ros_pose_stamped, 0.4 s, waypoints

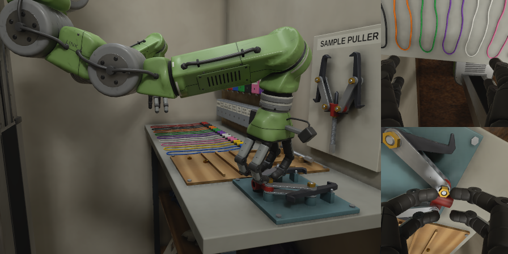R 469 -329 43, -5 15 -99, -95 -33 0, 15, tips 18 -15 130, 18 15 131, -18 15 130, -18 -15 130. L 393 355 119, 0 0 -100, 0 -100 0, 126, tips 18 74 147, 18 -74 147, -18 -74 147, -18 74 147. Base. Camera 153 -828 259, 30 94 -18, 95 -31 -1
right_pose: {position: {x: 0.4694, y: -0.3294, z: 0.0429}, orientation: {x: -0.812, y: 0.579, z: 0.064, w: 0.044}}
right_gripper: {position: 0.0147}
right_thumb: {thumb_x: 0.0183, thumb_y: -0.0154, thumb_z: 0.1303}
right_index: {index_x: 0.0184, index_y: 0.0152, index_z: 0.1305}
right_middle: {middle_x: -0.0184, middle_y: 0.0147, middle_z: 0.1304}
right_ring: {ring_x: -0.0184, ring_y: -0.0150, ring_z: 0.1302}
left_pose: {position: {x: 0.3931, y: 0.3549, z: 0.1190}, orientation: {x: -1.000, y: 0.000, z: 0.001, w: 0.000}}
left_gripper: {position: 0.1261}
left_thumb: {thumb_x: 0.0184, thumb_y: 0.0740, thumb_z: 0.1466}
left_index: {index_x: 0.0184, index_y: -0.0741, index_z: 0.1465}
left_middle: {middle_x: -0.0184, middle_y: -0.0741, middle_z: 0.1465}
left_ring: {ring_x: -0.0184, ring_y: 0.0741, ring_z: 0.1465}
base: {forward: 0.0000, left: 0.0000, turn_left: 0.000}

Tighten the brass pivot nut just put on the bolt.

right_pose: {position: {x: 0.4585, y: -0.3414, z: 0.0435}, orientation: {x: -0.990, y: 0.120, z: 0.074, w: 0.009}}
right_gripper: {position: 0.0144}
right_thumb: {thumb_x: 0.0183, thumb_y: -0.0150, thumb_z: 0.1303}
right_index: {index_x: 0.0184, index_y: 0.0150, index_z: 0.1306}
right_middle: {middle_x: -0.0184, middle_y: 0.0149, middle_z: 0.1305}
right_ring: {ring_x: -0.0184, ring_y: -0.0147, ring_z: 0.1298}
left_pose: {position: {x: 0.3931, y: 0.3550, z: 0.1189}, orientation: {x: -1.000, y: 0.000, z: 0.001, w: 0.000}}
